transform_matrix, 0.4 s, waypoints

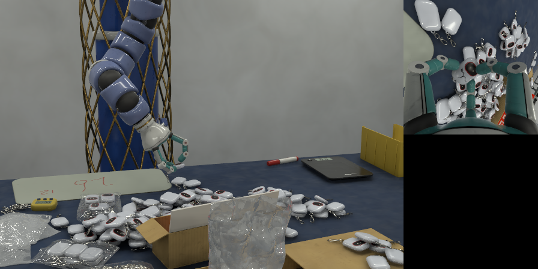R 383 -442 852, 50 33 -80, 84 -40 36, 35, tips 0 -31 133, 16 10 129, -23 14 132. Camera 1153 -1696 1323, -47 85 -25, 87 49 1
matrix: 0.205 0.842 0.499 0.383 0.854 -0.403 0.329 -0.442 0.478 0.359 -0.802 0.852; gripper: 0.035; thumb: 0.000 -0.031 0.133; index: 0.016 0.010 0.129; middle: -0.023 0.014 0.132

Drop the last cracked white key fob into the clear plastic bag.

matrix: 0.575 0.572 0.584 0.470 0.734 -0.676 -0.061 -0.533 0.360 0.464 -0.809 0.922; gripper: 0.020; thumb: 0.000 -0.025 0.131; middle: -0.019 0.007 0.130
